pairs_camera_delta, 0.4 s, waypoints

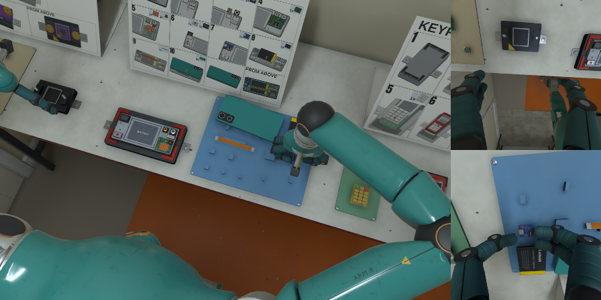R 174 21 962, 1 33 94, -95 -28 11, 26, tips 0 -22 130, 12 20 131, -12 21 131. L -464 -111 896, 2 32 95, 96 26 -11, 126, tips 0 75 145, 12 -74 147, -12 -74 147. Base. Camera 1794, -1 -33 -94

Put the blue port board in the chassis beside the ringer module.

R: position x=+0 y=+4 z=+15 rotation rx=-0.1 ry=-0.6 rz=-0.3 grip=+1 thumb thumb_x=+0 thumb_y=+0 thumb_z=+0 index index_x=+0 index_y=+0 index_z=+0 middle middle_x=+0 middle_y=+0 middle_z=+0 | L: position x=+0 y=+0 z=-1 | base forward=+0 left=+0 turn_left=+0.0
